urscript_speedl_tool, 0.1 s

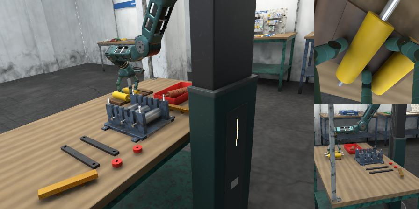R -191 374 1204, 0 100 0, -69 0 -72, 68, tips 0 -42 153, 37 21 152, -36 21 152. Base. Camera 411, -3 36 93, 100 9 0

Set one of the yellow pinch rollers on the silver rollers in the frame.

speedl(in_tool([0.000, 0.000, 0.000, 0.00, 0.00, 0.00]), a=5)
rq_move(180)
set_thumb([0.000, 0.074, -0.015])
set_index([0.000, 0.000, 0.000])
set_middle([0.000, 0.000, 0.000])
set_base([0.000, 0.000, 0.00])
